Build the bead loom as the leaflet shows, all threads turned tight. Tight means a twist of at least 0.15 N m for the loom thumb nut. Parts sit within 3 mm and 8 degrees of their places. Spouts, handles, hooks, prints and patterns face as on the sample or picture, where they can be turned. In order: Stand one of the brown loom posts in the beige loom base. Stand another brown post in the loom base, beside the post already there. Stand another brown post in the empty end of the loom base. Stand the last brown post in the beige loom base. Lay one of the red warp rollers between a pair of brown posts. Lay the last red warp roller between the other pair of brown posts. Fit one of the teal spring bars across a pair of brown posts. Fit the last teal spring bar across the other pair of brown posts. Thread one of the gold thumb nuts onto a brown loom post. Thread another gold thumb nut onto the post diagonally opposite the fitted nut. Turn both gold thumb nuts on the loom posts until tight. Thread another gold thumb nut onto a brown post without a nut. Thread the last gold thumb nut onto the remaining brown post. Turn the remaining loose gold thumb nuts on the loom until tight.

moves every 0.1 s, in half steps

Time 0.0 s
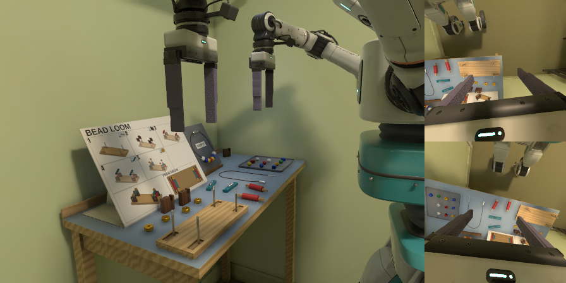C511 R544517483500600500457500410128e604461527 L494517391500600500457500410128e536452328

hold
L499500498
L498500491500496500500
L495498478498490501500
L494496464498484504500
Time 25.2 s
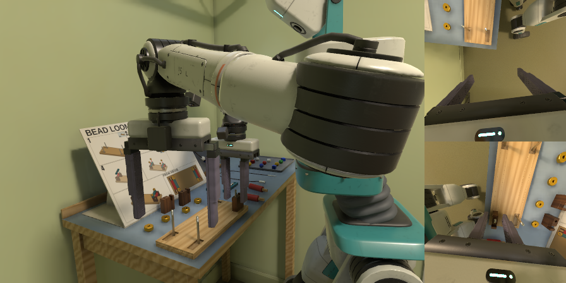C511 R516576436500600500415500553041e521480505 L485555362500600500596500472128e530505304

R504446515
R505448532500498500500
R508462555499496498500
R512478575497496500500
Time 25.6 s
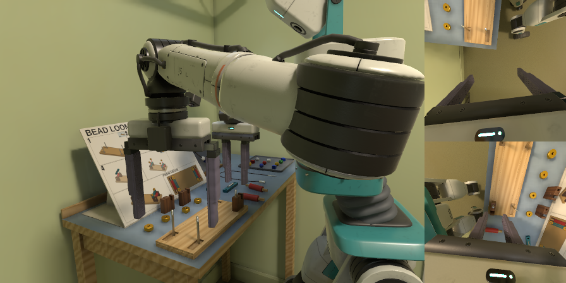C511 R518566443500600500414500552041e525474514 L485555362500600500596500472128e530505304

R515490591497496500500
R518498601499494498500
R516502605500494500500e562502596
R516504605500494500500e571504591
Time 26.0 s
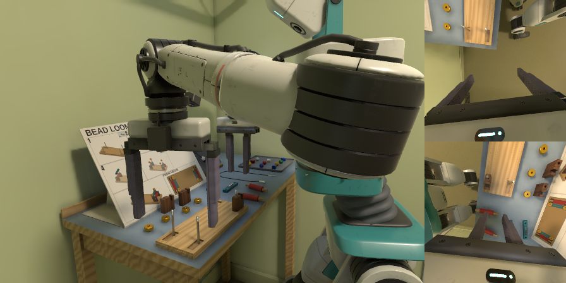C511 R521565464500600498412501548041e537474535 L485555362500600500596500472128e530505304

R515504604499494498500e580514590
R513504605499494498500e588518583
R513504605500494500500
R513504605500494500500
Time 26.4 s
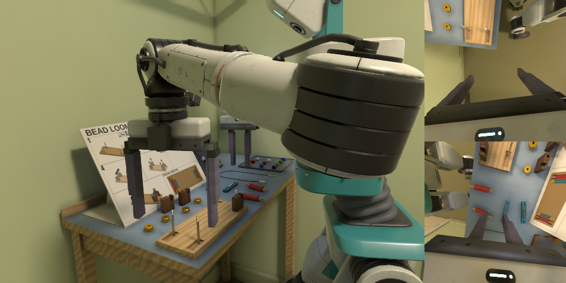C511 R524566487500600496410502544041e557478555 L485555362500600500596500472128e530505304

R510504605500494500500
R509504606499492498500
R507504607499492498500
R506504606498492501500
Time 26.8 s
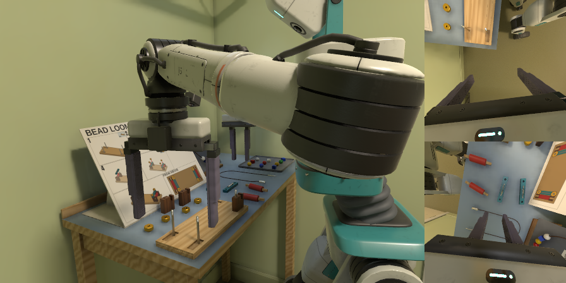C511 R527567513500600493408503538041e580486565 L485555362500600500596500472128e530505304

R506504606498492501500
R504506607500492500500
R500506608500492500500
R496506606498492501500
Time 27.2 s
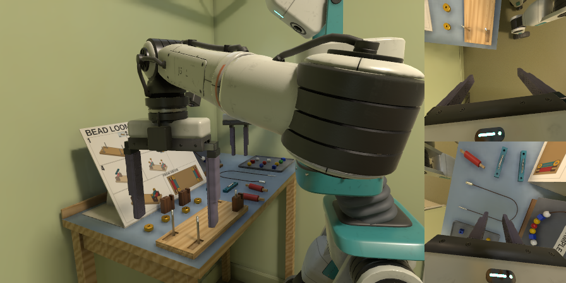C511 R528568536500600491405503532041e597494567 L485555362500600500596500472128e530505304

R496504606498490501500
R493504606498488501500
R489506604497488500500
R482508602497488500500e483488498
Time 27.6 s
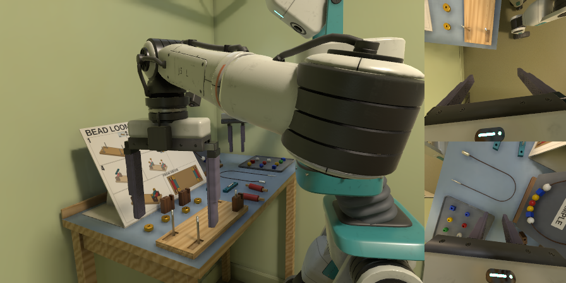C511 R526570559501599487403504524041e601496567 L485555362500600500596500472128e530505304

R474506601497486503500e467482501
R464506599497486503500
R455510591497484503500
R442510578495482504500
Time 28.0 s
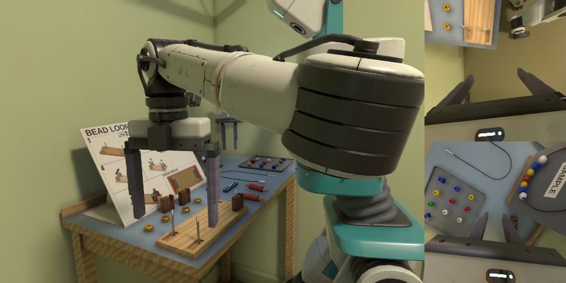C511 R518571580501599483401503513041e590493567 L485555362500600500596500472128e530505304

R429510562495480504500
R427510543495482504500
R432508524498484504500
R451504509498490504500
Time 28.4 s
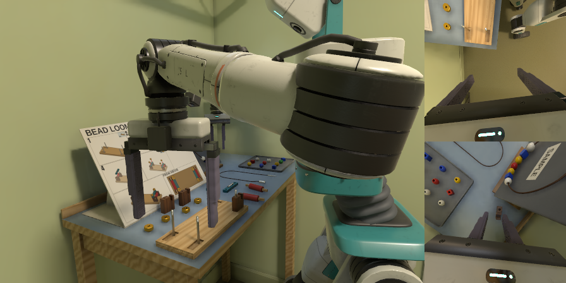C511 R504573588501598479400501500041e568494563 L485555362500600500596500472128e530505304

R476504502
hold
hold
hold
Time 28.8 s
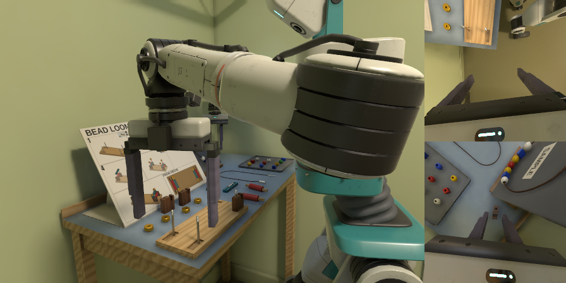C511 R503573589500598479400500500041e564495561 L485555362500600500596500472128e529505304

R500516500502498499500
R500532500
R499538498
R499534498
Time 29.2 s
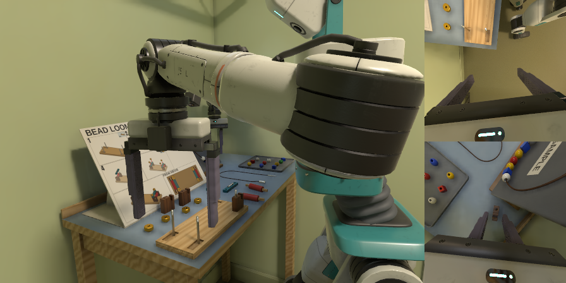C511 R503580588501598479400501499041e563497561 L485555362500600500596500472128e529505304

R500526500
R501516502
R500508500
hold
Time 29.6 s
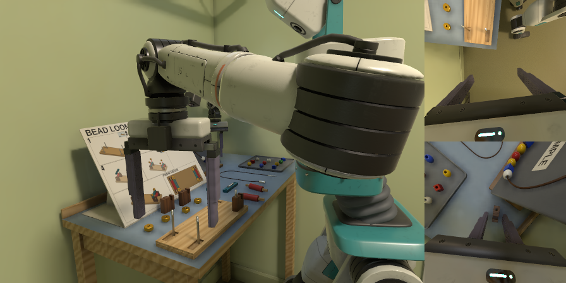C511 R503583588501598479400501499041e562499561 L485555362500600500596500472128e529505304

hold
hold
R501500502500500500460
hold
hold
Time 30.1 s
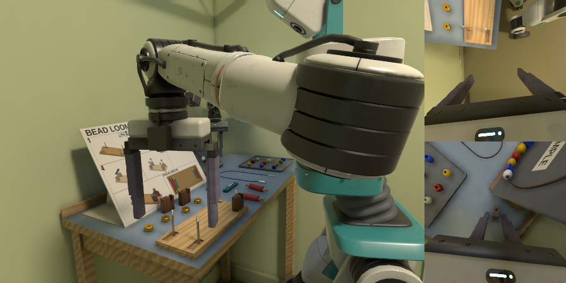C511 R503583588501598480400501499038e562499561 L485555362500600500596500472128e529505304

hold
hold
hold
R502498499
R509484498
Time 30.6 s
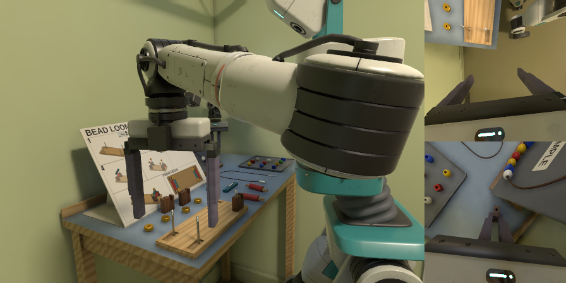C511 R503583588501598479400501499015e562499561 L485555362500600500596500472128e529505304

R519468495500504500500
R538460487500510500500e569462522
R554460474500514500500
R565466453500516500500
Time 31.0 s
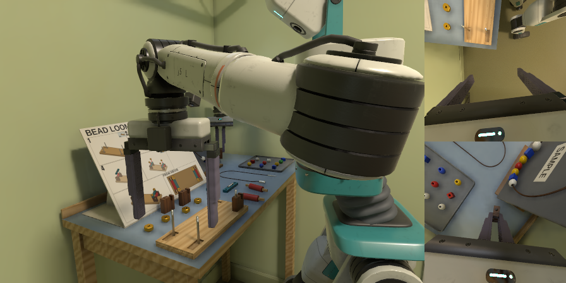C511 R510575586499598481400500505015e576493565 L485555362500600500596500472128e529505304

R565472434500518500500
R553476416497518500500
R539480405497518500500
R524482396499516498500
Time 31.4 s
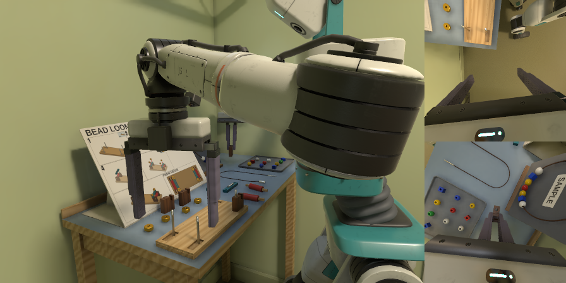C511 R522570569495598481402499519015e598495567 L485555362500600500596500472128e529505304

R516482392499514498500
R506484390499512498500
R500486389496512498500
R494486391497512500500
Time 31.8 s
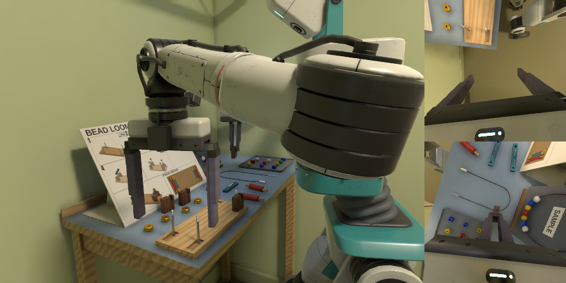C511 R523567548494598482404499528015e602496567 L485555362500600500596500472128e529505304

R492488391497510500500e469478500
R488488389497508500500
R484488392497508500500
R483490393497510500500
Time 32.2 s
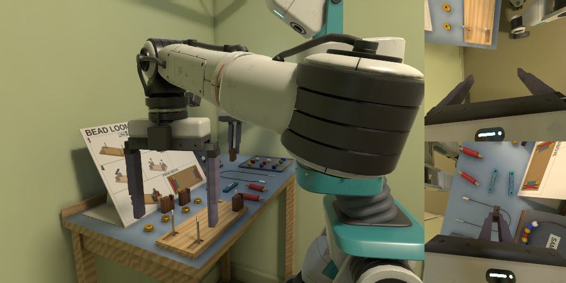C511 R521564521493598482407500536015e592491567 L485555362500600500596500472128e529505304

R482490391498510501500
R479492391498508501500e413456478
R477492392497508500500
R476490394497508500500
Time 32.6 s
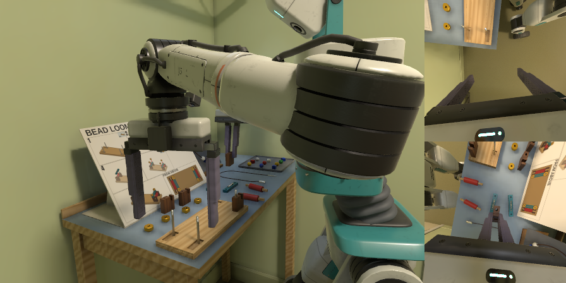C511 R516562498491598483409500543015e574482563 L485555362500600500596500472128e529505304

R476490394498506501500
R473492393498506501500e403464440
R470492393498508501500e406466432
R471492395498508501500e413472424
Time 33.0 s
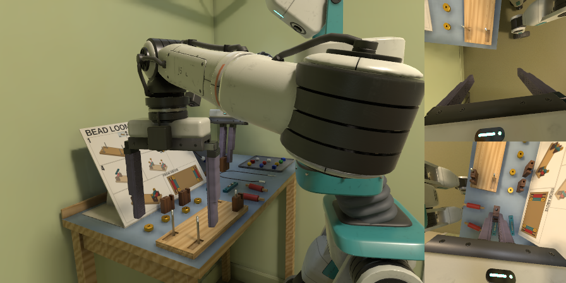C511 R511560478491598483411500546015e552474550 L485555362500600500596500472128e529505304

R471494397498506501500e422478419
R474498408497506500500
R480504424
R486510447498502501500
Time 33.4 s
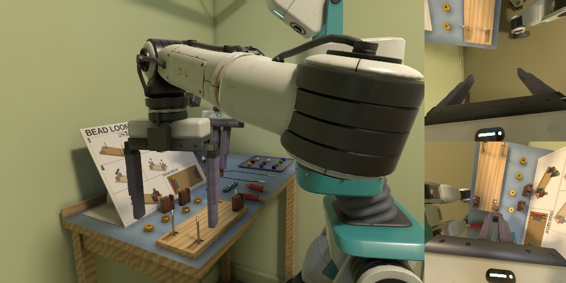C511 R505560454490598483414500551015e537471533 L485555362500600500596500472128e529505304

R490510469
R496508488
R497504497
hold
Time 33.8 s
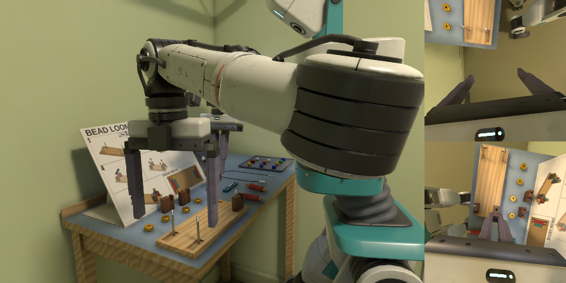C511 R504561450489598482414500551015e534472530 L485555362500600500596500472128e529505304

hold
hold
R500506503500502500500
R501510504
R501510502
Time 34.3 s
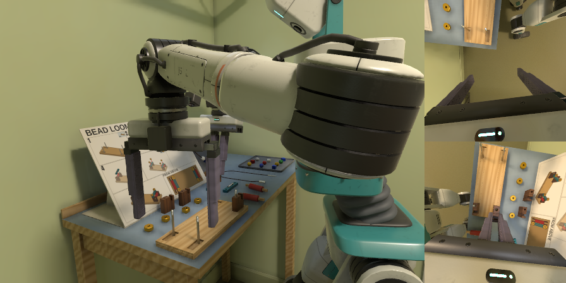C511 R504562451489598483415500552015e534472530 L485555362500600500596500472128e530505304

R500506500
R500506500
R500508500
hold
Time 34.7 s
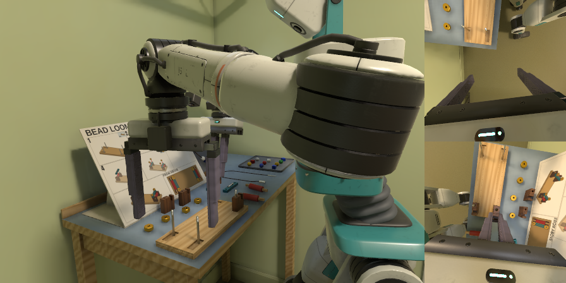C511 R504564451489598483415500552015e533473530 L485555362500600500596500472128e530505304

hold
hold
R500512500
R500526500
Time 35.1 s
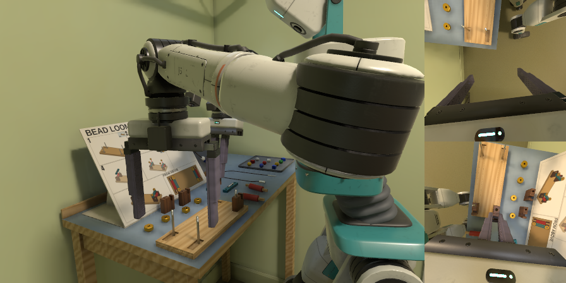C511 R504564451489598483415500552015e533473530 L485555362500600500596500472128e530505304

R499540498
R499548498
R499548496
R499542496e488516489
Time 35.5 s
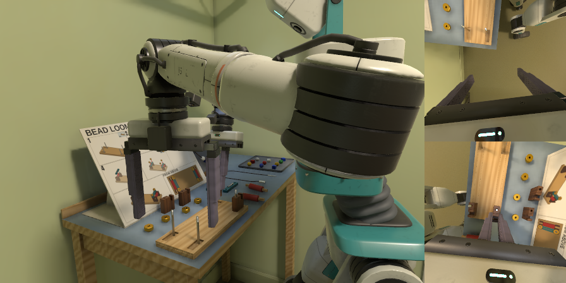C511 R504574450489598483415500552015e530479528 L485555362500600500596500472128e529505304

R499528498
R499514498
R500506503
R501504504
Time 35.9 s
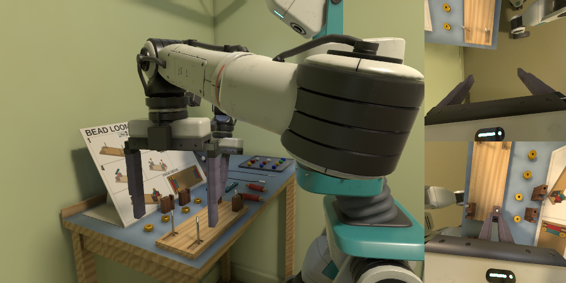C511 R503579450489598482415500552015e529480527 L485555362500600500596500472128e529505304

R501504507
R502506506502500499500
R501508502
R500508500
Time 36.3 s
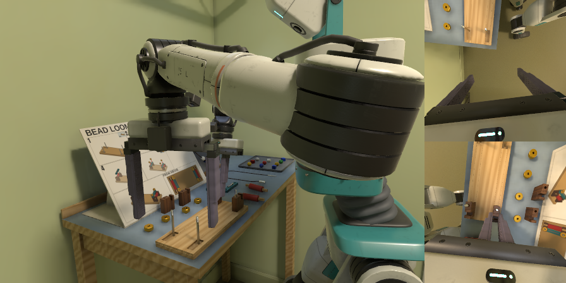C511 R504580451489598482414500552015e529481528 L485555362500600500596500472128e529505304

hold
hold
R500502500500500500528 L493504523500502500460
L485510548500506500460
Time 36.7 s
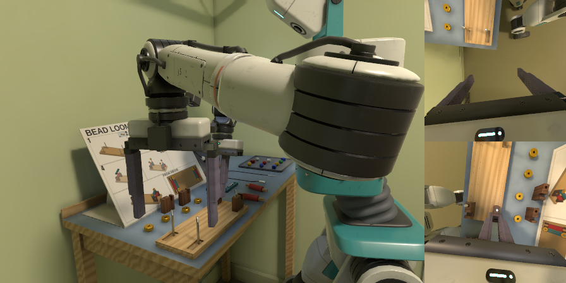C511 R504580451489598483414500552015e529481527 L485555364500600500596500472128e528506305

L481514569500508500460
L477516583500510500460
L475516590500512500460e426520565
L475518593500512500460e430498567
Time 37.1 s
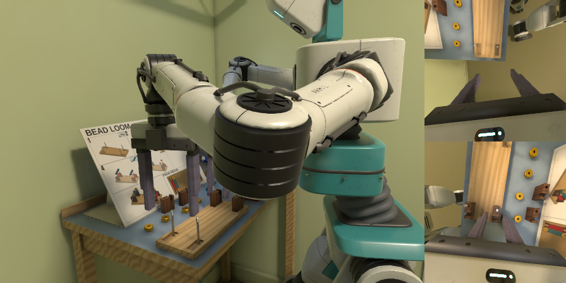C511 R504580451490598483414500552043e529481527 L480558381500600500594500465086e513513317

L474518595501510502460e438494566
R501496502 L474518595501510502476
R501480502 L473518594501512502500e448504576
R500462503 L476518594501512502500e454492573
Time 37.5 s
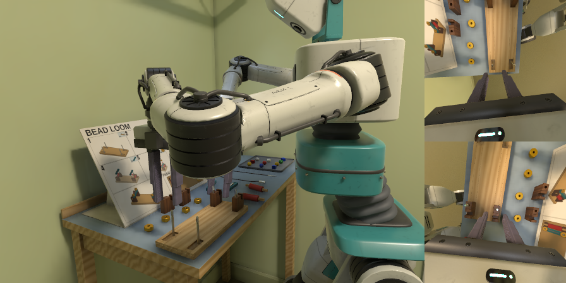C511 R504579451490598483414500552043e529480528 L475562400500600500591500458040e499513334

R502448509499506498500 L473518594501512502500e459494577
R507442515499516496500 L473520594501512502500
R510450528501534492500 L475522593501512502500
R514464543501552489500 L475524593501510502500
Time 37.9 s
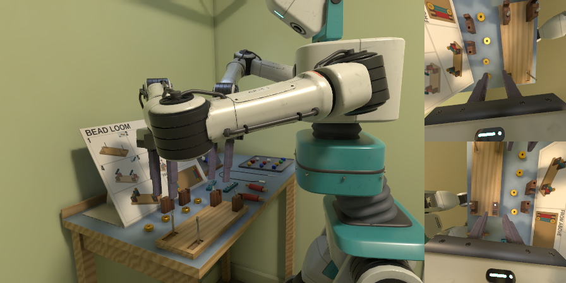C511 R505567454490598484422503563043e534474532 L469567423500600500586500449040e491513353

R518478557501570486500e535474531 L475524590501510502500
R523490566502584483500e538476534 L477524586501510502500
R524494571502590483500e540480534 L481520572501508502500
R523494574503590485500e542482533 L486514555503506500500
